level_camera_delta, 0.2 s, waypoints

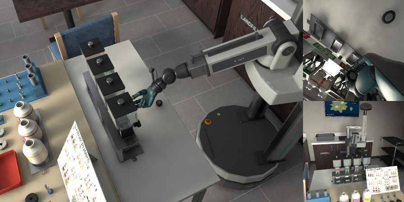R -109 1155 858, -90 1 -43, 1 100 0, 29, tips 15 26 122, 24 70 123, 6 70 123, -8 29 64, -17 31 56. Base. Camera 1322, -1 80 60, 100 1 0

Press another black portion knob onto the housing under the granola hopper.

R500500499500500500485t502518494i498490498m500490497r500500500l501500500 B500500500
